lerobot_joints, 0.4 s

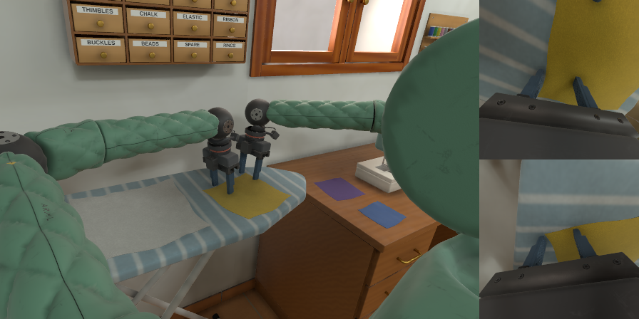R joints 104 49 -105 97 104 -82 -59, 814 -272 874, -5 12 -99, -97 -25 2, 54. L joints 97 16 -95 92 98 -80 0, 772 -148 874, 1 -12 -99, -97 -25 2, 58. Torso joints 498. Camera 30 278 1353, 76 -50 -41, -52 -85 7
{"right_j1.pos": 103.8, "right_j2.pos": 49.2, "right_j3.pos": -104.6, "right_j4.pos": 97.1, "right_j5.pos": 104.4, "right_j6.pos": -81.6, "right_j7.pos": -58.8, "right_grip.pos": 49, "left_j1.pos": 97.3, "left_j2.pos": 15.8, "left_j3.pos": -94.9, "left_j4.pos": 91.7, "left_j5.pos": 97.8, "left_j6.pos": -79.6, "left_j7.pos": 0.1, "left_grip.pos": 53, "t1.pos": 498.0}

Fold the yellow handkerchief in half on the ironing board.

{"right_j1.pos": 103.4, "right_j2.pos": 49.2, "right_j3.pos": -104.6, "right_j4.pos": 97.2, "right_j5.pos": 104.2, "right_j6.pos": -81.3, "right_j7.pos": -58.7, "right_grip.pos": 49, "left_j1.pos": 97.0, "left_j2.pos": 15.7, "left_j3.pos": -95.1, "left_j4.pos": 91.5, "left_j5.pos": 97.4, "left_j6.pos": -79.4, "left_j7.pos": 0.0, "left_grip.pos": 53, "t1.pos": 497.6}
